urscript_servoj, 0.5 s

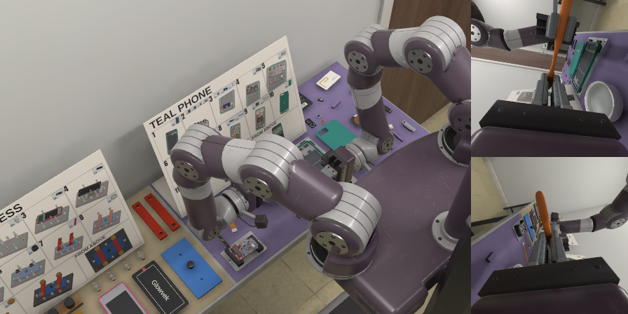R joints -9 55 57 88 -81 -93 71, 264 68 133, 0 100 0, 0 0 100, 12. L joints 22 67 30 88 -111 -88 85, 351 81 134, 0 -100 -1, 1 1 -100, 12. Torso joints 799. Base. Camera -296 679 1401, 48 -35 -81, -63 -77 -4
servoj([-0.1611, 0.9570, 0.9965, 1.5338, -1.4182, -1.6258, 1.2309]) # right
rq_move(223) # right
servoj([0.3769, 1.1679, 0.5233, 1.5367, -1.9444, -1.5331, 1.4807]) # left
rq_move(223) # left
set_torso([0.799])
set_base([0.000, 0.000, 0.0000])

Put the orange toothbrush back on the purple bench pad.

servoj([-0.1608, 0.9575, 0.9958, 1.5334, -1.4178, -1.6237, 1.2329]) # right
rq_move(237) # right
servoj([0.3766, 1.1684, 0.5224, 1.5366, -1.9442, -1.5344, 1.4835]) # left
rq_move(174) # left
